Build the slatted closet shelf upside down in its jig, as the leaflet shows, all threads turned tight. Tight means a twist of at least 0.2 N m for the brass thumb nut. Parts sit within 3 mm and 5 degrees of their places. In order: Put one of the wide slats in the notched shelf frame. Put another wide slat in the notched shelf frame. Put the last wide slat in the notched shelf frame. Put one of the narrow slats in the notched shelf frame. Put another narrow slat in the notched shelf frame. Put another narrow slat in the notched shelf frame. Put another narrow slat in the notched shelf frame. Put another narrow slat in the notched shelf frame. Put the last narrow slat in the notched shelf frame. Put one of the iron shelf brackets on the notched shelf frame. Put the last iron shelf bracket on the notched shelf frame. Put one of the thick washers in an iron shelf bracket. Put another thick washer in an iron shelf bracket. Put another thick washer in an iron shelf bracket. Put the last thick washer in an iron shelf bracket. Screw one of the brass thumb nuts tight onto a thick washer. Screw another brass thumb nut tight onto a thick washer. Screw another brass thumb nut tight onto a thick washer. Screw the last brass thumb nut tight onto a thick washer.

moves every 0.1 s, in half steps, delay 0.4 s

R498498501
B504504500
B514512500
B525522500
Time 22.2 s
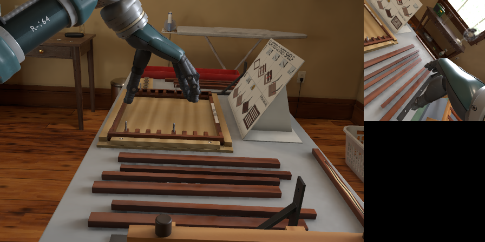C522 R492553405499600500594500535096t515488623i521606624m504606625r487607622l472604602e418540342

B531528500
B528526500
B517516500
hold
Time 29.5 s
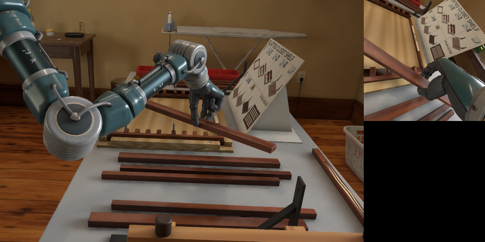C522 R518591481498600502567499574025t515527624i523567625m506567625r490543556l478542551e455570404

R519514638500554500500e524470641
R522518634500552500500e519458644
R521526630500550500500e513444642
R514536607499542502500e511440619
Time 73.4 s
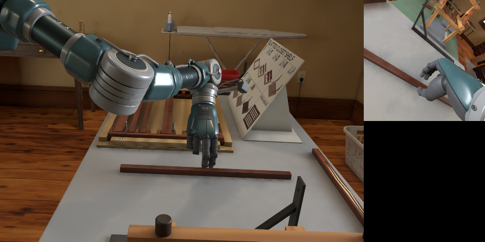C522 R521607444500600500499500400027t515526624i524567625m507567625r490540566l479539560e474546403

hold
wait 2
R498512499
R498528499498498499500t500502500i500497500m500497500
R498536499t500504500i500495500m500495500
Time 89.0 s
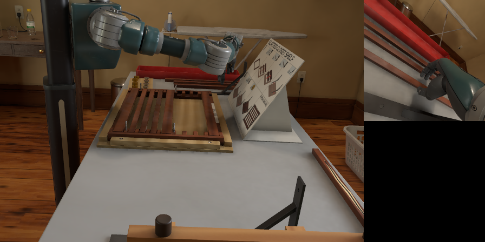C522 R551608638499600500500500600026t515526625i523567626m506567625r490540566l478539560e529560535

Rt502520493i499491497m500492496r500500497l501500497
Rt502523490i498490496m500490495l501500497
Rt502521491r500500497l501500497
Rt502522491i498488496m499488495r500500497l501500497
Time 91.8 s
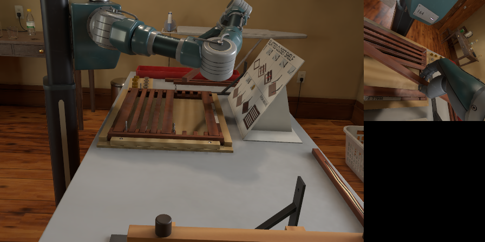C522 R521575562501600501404500527013t515533624i524561625m506561625r490543556l478542551e524554484

R469582469e469518469
R487552488498496499500e484510483
R494524498
R498504501
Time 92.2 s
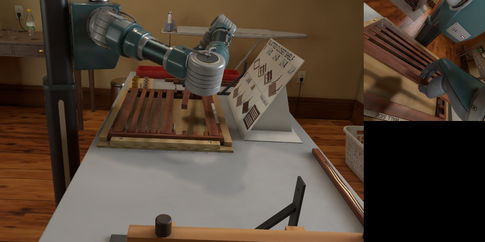C522 R507592544500600502400500502013t515533624i524561625m506561625r490543556l478542551e514560469

hold
hold
hold
R491506504502500501500
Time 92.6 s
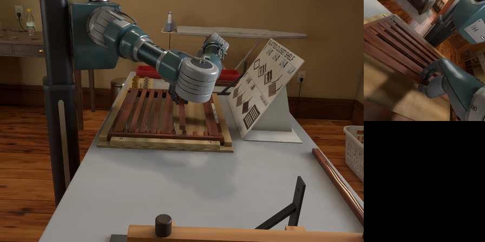C522 R505601541500600501400500499013t515533624i524561625m506561625r490543556l478542551e512561467

R486512505
R486516505
R493516502
R497512497
R498508493t502513496i498493498m499494497
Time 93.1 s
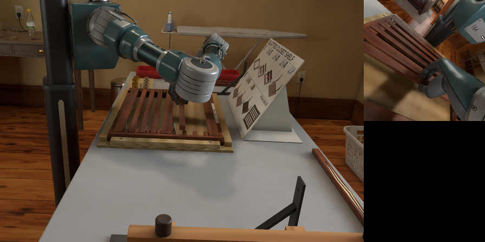C522 R504602541500600501400500499013t515533624i524561625m506561625r490543556l478542551e512561467

R497508495498502499500t501505499i499498499m500498499
R498512499496502501500t500499500i500501500m500501500
Rt500499500i501501500m500501500
Rt500499500i501502500m500502500
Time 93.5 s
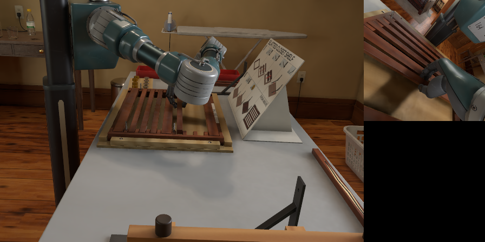C522 R503605542499600502400499499013t515533624i524561625m506561625r490543556l478542551e511562467

Rt500498500i500502500m500503500
Ri500503500m500504500
Ri500501500
Rm500504501
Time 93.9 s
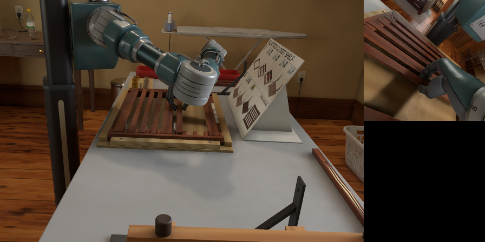C522 R503607541499600500400499500017t515531625i524563625m506562625r490543556l478542551e511563467

hold
R498490501t500499500i500501500m500505501
R498472506
R509458529500510500500t500498500
R528458566501526498500m500499500r500500503l500499501
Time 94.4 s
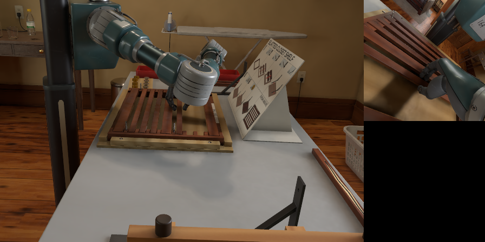C522 R503607541499600500400499500021t515529625i524565625m506564624r490543556l478542551e511563467

R543468601500542500500m500498500r500499504l501498505
R554478624500550500500i499501500m500498500r500498507l500498504
R555488635500554500500r500499504l501499506
R556494637500556500500r500500503e539506587
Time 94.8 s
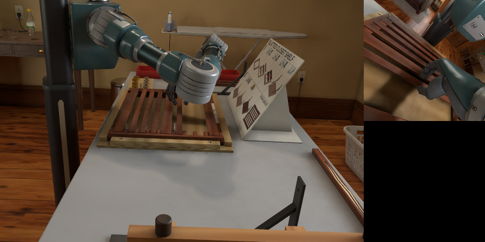C522 R505600546499600500400499508025t515528625i524566625m506569625r490543557l478542551e514562471

R557500635501556498500r500500502l501500504e533504586
R557502635501556498500r500500502l500500502e528502586
R557506635501556498500e524504589
R559508636501556498500r500499501e519500592
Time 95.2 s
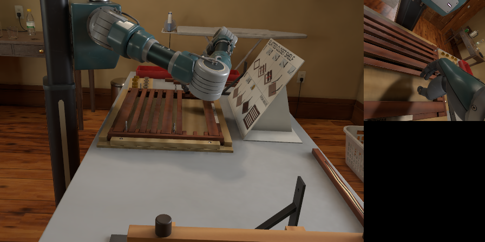C522 R515597569498600500407498538025t515527624i524567625m506567625r490541563l478539557e521565484

R557510635501556498500e514498595
R557512635501556496500r500499501e509496598
R557512635501556496500e504494600
R557516635501556496500e497490603
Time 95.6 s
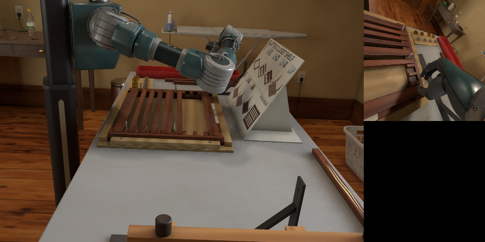C522 R528598599498600499432499573025t515527624i523567625m506567625r490541565l478539559e528565507

R557518635501556498500
R556522631501554498500
R546526612501546496500
R534528582501534496500
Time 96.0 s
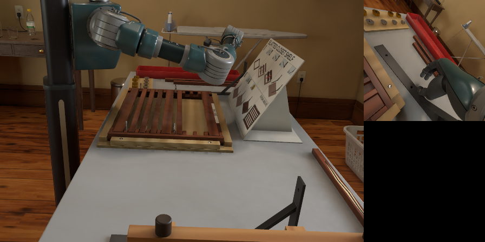C522 R539601626498600499464500593025t515527624i523567625m506567625r490540566l478539560e529563528

R520522547501520496500
R509512519
hold
hold
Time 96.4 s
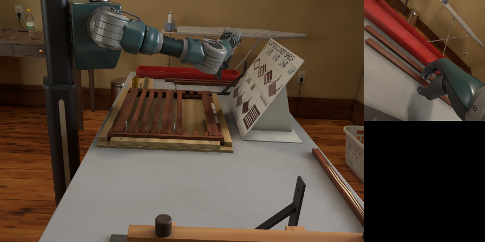C522 R548605647498600499492500600025t515527624i523567625m506567625r490540566l478539560e526561545

hold
R499516498501502498500
R499530498t500503500i500498500m500498500
R499536498500502500500t500505500i500496500m500495500
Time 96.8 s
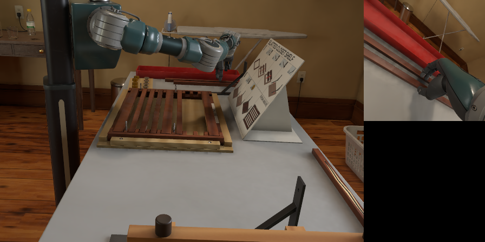C522 R550607651499600500498500600025t515527624i523567625m506567625r490540566l478539560e524561551

R498528499t500505500i500496500
R498516499t500504500i500496500m500495500
Rt500501499i501500500m500501500
Rt502515495i499495498m500495498r500500499l501500499
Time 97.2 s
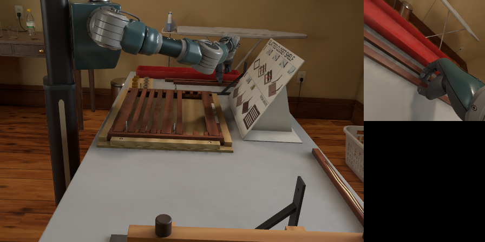C522 R550611651500600500499500600022t515529624i523566625m506566625r490540566l478539560e523563550

Rt503528489i498488496m499489495r500500497l501500497
Rt504533484i497485494m499485493
Rt504532485i498484494r500500497l501500497
Rr500500497
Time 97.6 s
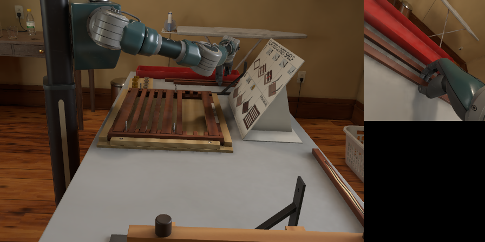C522 R550613651500600501499499600016t515531624i524562625m506562625r490540566l478539560e523565550

R499496498t503530486l500500498
R499476498t503528488i497486495m500487494r500500497l500500498
R493446488500496500500t502526489i497487495l500500498e515472483
R482416468500488500500t502524490i498488496m499488495r500501497l500501498
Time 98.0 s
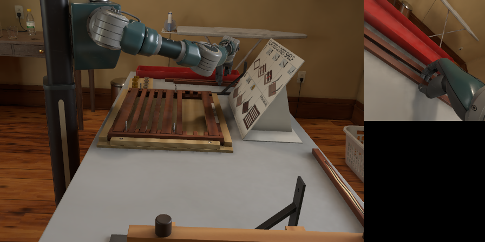C522 R550613651500600501499499600012t516535624i524562625m506561624r490540562l479539556e523565550

R472412436500476500500t502523491l500501498
R460426409500462500500t501522491i499489496m499489495r500501498
R454446388500454500500t501521492r500501499l500501499
R448462378500450500500l500501499
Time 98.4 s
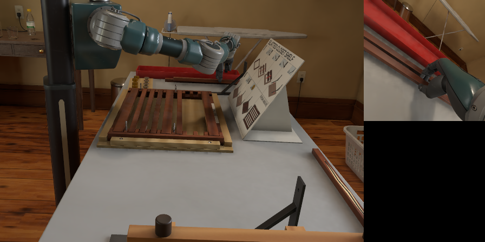C522 R549604648500600501496499600012t515534624i523562625m507561625r490540559l479540553e526561546

R447474374499448502500r499501499
R447482374499446502500i498490497r499501499e501508405
R447490374499446502500e496506408
R448494372498446499500e491506411
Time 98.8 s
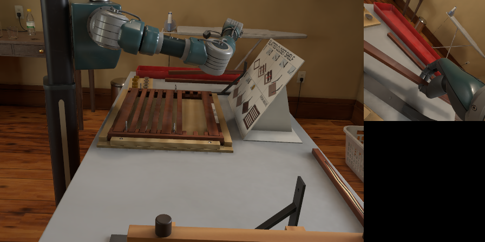C522 R541592628500600501468499595013t515534624i524562625m506562625r490541557l478541552e530560528

R450498371498446499500e486508413
R450500371498444501500e481508416
R450506371499444502500e477504417
R452508371499444502500
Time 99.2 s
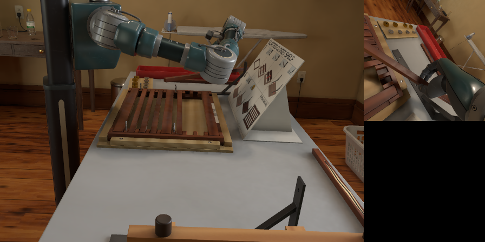C522 R531590602500600502437499577013t515534624i523562625m506561625r490542556l478542551e530561509

R452512371498446501500
R452514371498446501500
R455520374498446499500
R458530379498446499500
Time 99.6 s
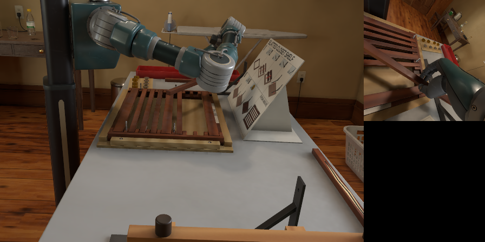C522 R522591576500600502413499549013t515534624i523562625m506561625r490542556l478542551e525562491

R465536399499456502500
R475538431499470502500
R487530463498484501500
R493516488498492499500
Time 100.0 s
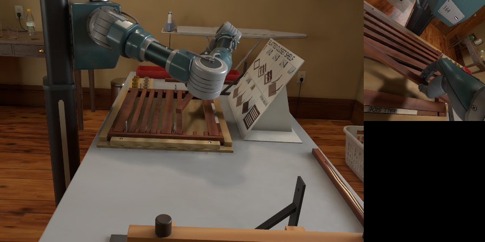C522 R515594554500600502402500519013t515534624i523562625m506561625r490542556l478542551e519562479

hold
hold
hold
hold
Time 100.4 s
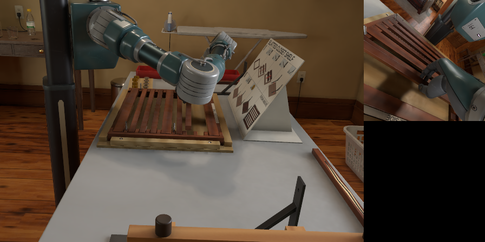C522 R511600541499600502400499500013t515534624i523562625m506561625r490542556l478542551e513562469

R499508504500498500500
R499516504
R499518502500498500500
R499514498
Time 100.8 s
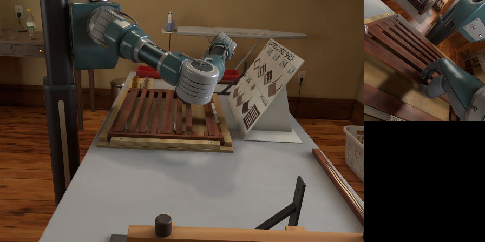C522 R511601541500600501400500499013t515534624i523562625m506561625r490542556l478542551e513563469

R497512495
R497510495498500499500t500516495i499492498m499492497r500501500e498494493
R498512499t500505498i500497499m500497499
R498512501496500501500t500499500i500501500m500501500r500499500
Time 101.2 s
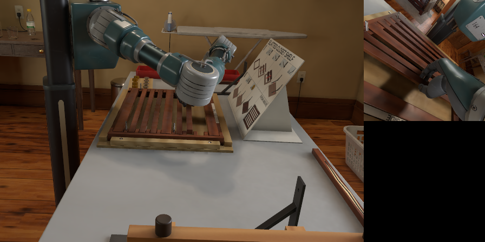C522 R511604541499600502400499498013t515534624i523562625m506561625r490542556l478542551e512564469

R498510501i500502500r500499500
Rt500499500i500502500m500502500
Rt500499500i500503500m500503500
Rt500498500i500501500
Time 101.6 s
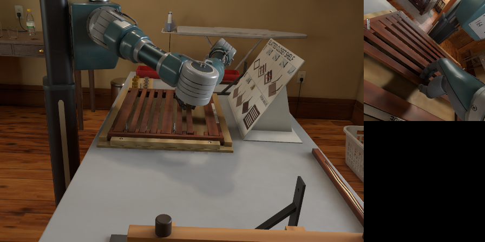C522 R511607541499600500400499498015t515532624i523562625m506562625r490542556l478542551e512564469

Rt500499500m500504501
hold
hold
R497482503t500498500i500501500m501506501
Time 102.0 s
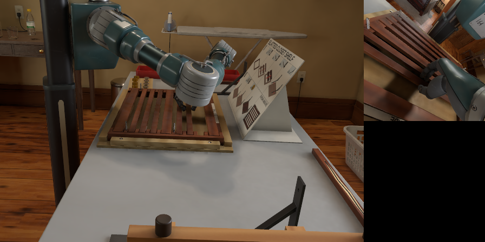C522 R511607541499600499400499498019t515530624i523565625m506563624r490542556l478541551e513564469

R500462515500504500500
R510452548501518498500t500497500i500501500r500500501l500499501
R520458586501534498500i500501500m500499500r500498503l501498503
R528472617500546500500i500501500m499498500r500499506l501498505
R533484633500552500500l500500504
R535494640500556500500r500500503l500500502e537508585
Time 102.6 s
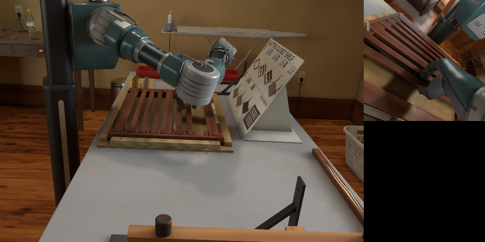C522 R511602542499600499400499500024t514528624i523566625m507569625r490542556l478541551e515563472

R534498642501558498500r500500502l500500502
R535502640501558498500r500500502
R532504641502556499500i500501500r500500502
R534508642502556499500r500500502l501500502
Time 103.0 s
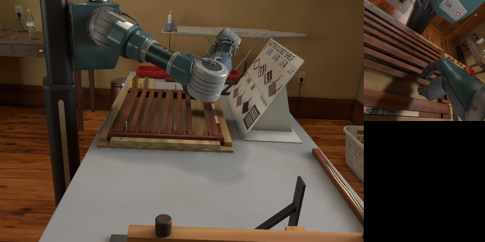C522 R517598562499600499404499527025t514527624i523567625m506568625r490540562l478539556e521565484

R534510642501556498500r500500502
R535512640501556498500e510494592
R533512639503556497500
R535514640503558497500
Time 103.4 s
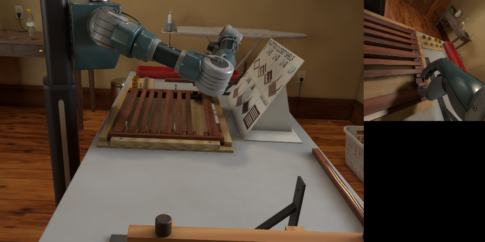C522 R524598594498600499424499565025t514527624i523567625m506567625r490540564l478539558e528567507

R535514640501558496500
R533518637501556498500
R531518631501552496500
R524520602501542496500
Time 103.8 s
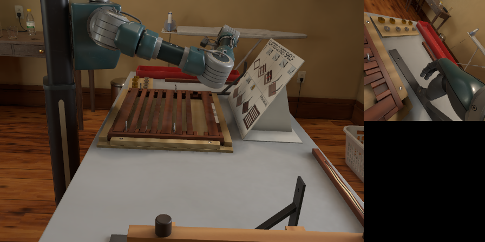C522 R531600622498600499454500589026t514527624i523568625m506567625r490540566l479539559e529566526

R516516571501528496500
R510512534501514498500
R505506512502506499500
hold
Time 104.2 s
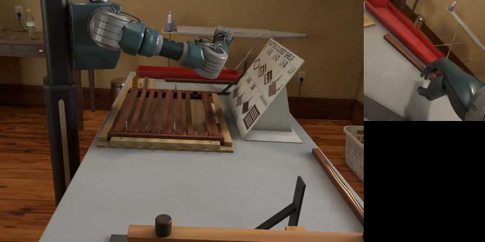C522 R538604649498600499490500599026t514527624i523568625m506567625r490540566l479539559e525563547

hold
hold
R496514499499500498500
R496526499e497506497
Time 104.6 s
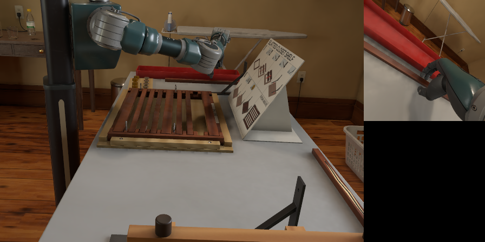C522 R539606655499600500499500600026t514527624i523568625m506567625r490540566l479539559e523563551

R497532497
R497524495
R497514487
R497502479
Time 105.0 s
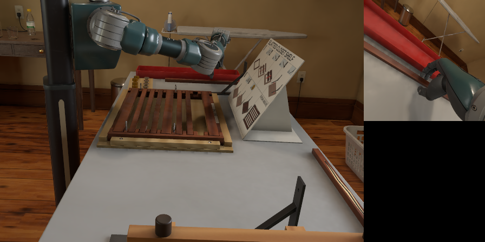C522 R540606655499600500499500600026t514527624i523568625m506567625r490540566l479539559e523564551

R499492487i501499500
R498482506
R497476526
R496482532
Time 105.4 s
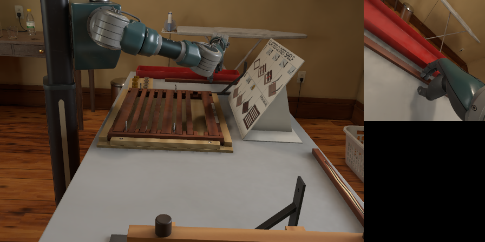C522 R539610654500600501499499600026t514527624i523569625m506567625r490540566l479539559e523566549

R496490524
hold
hold
hold
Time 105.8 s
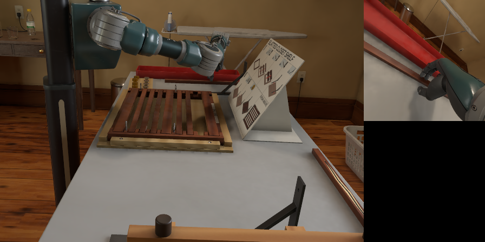C522 R539608656500600500499500600026t514527624i524567625m506567625r490540566l479539559e522563553

hold
R498496501500498500500
R498494501500496500500
R497498503500496500500e499492504
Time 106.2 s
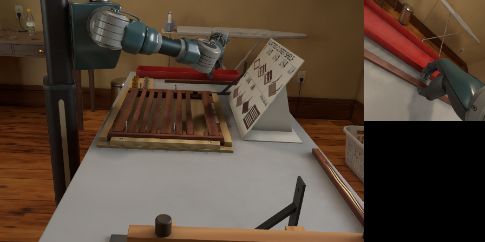C522 R539607658500600500499500600026t514527624i524567625m506567625r490540566l479539559e522563554

R498504501500496500500e501490504
R498506501
hold
hold
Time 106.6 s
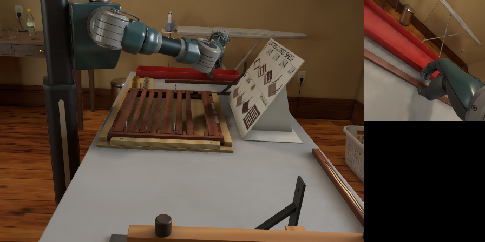C522 R539606658500600500497500600026t514527624i524567625m506567625r490540566l479539559e522562554

hold
R496514499e500500500
R496528499502500501500t501502500i500498500m500498500e501500498
R498534499t501504500i500496500m500496500e498504499
R500528500i500496500m500496500
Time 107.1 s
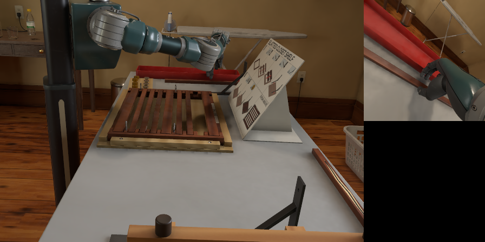C522 R539607658500600500496500600026t514527624i524567625m506567625r490540566l479539559e522561555

R498518499t500504500i500495500m500496500
Rt500503500i500496500m500501500
Rt500506498i499497499m500498499
Rt502522492i498491496m500490496r500500498l500500498
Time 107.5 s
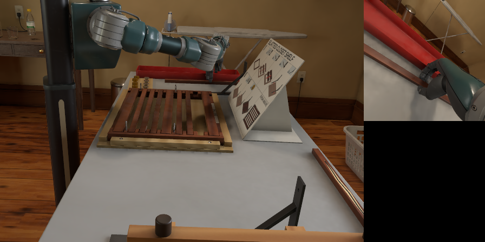C522 R539613658499600501496499600018t515530624i524564625m506563625r490540566l479539559e522562554

Rt504534484i497484493m499483492r500500497
Rt504534484i497483493m499483492r500500497l501500497
Ri497483493m499483492r500500497
R498488499r500500497l501501498
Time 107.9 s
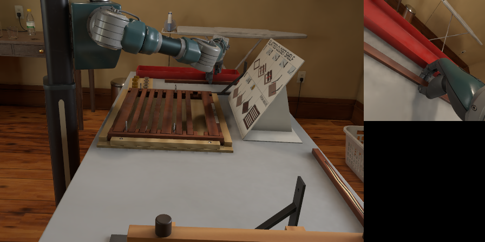C522 R539614658499600501496499600014t515533624i524561625m506561624r490540566l479539559e522563554

R498470499t504531486i498484494m499484493r500500497l500500498
R495446482500494500500t504529487i498485494m500485493r500500497l500500498
R490428454500482500500t503526489i498486495m500487494l500500498
R485424417500470500500t503524490i498488496m500488494r500501497l500501498
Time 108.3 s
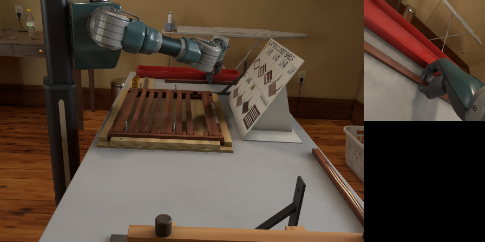C522 R539613658499600501496499600012t515534623i523561625m506561624r490540562l479540556e522562554

R478436388500458500500t502523491i498489496m499489495l500501498
R475450371500452500500t502521492e528494396
R474460365500448500500t502520492i498490496m500490495r500501499l500501499e520498396
R474468365500448500500t502520493i499490497l500501499e512500402
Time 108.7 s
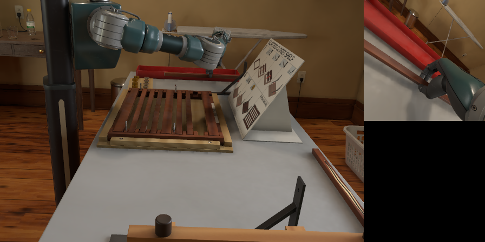C522 R538601650499600501485499599012t515533624i524561625m506560625r490540558l479540553e526558546

R472474364499448502500r500501499e503506404
R472480364499448502500t502522491i498489496m499489495r499501499e498502406
R472482364498446501500
R472486364498446499500
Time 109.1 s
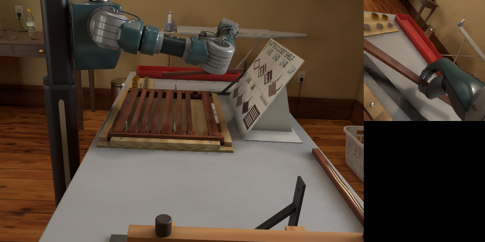C522 R534593627500600501457499590013t515533623i523561625m506561625r490541557l478541551e530558529

R470490364498446499500
R471494362499446502500t502524490i499488495m499488494r500501500
R471498362498446501500t502525490i499487496m499487494e475496415
R473504362498446499500e470492411
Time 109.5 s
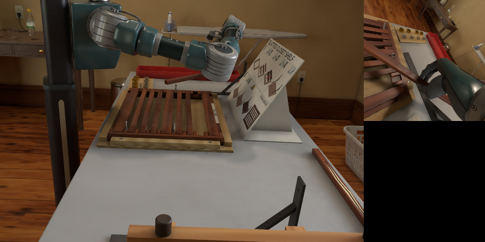C522 R529589596500600501425499566013t515533623i523561625m506561624r490542556l478542551e530558506

R472512364498446499500
R473524369498448501500
R475540377498452501500t502523491i497489496m500488495
R480552404498462501500t502522492i498490496m500489495
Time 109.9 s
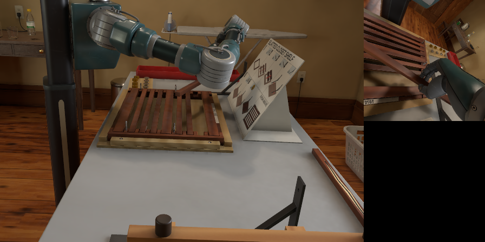C522 R525588572500600502408500540013t515533623i524561625m506560624r490543556l478542551e526558492

R487556441498476501500t502521492
R492544475m499490495
Rt502520493i498491497
R498504499500500500500
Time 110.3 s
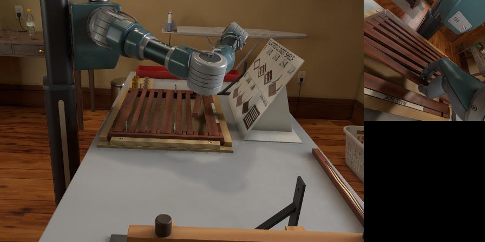C522 R520595544500600502400500504013t515533624i524561625m507561625r490543556l478542551e517559473

hold
Rt502521492
hold
Rt502522491i498490496m499489495
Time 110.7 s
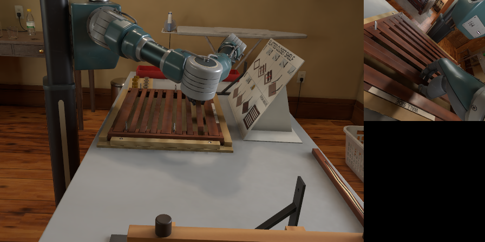C522 R519601541499600501400499499013t515533624i524561625m506560624r490543556l478542551e515560471

hold
Rt502523491i499489496
R498500501t502525490i499487495m500488494
R497508503499496498500m500487494
R497514505499494498500
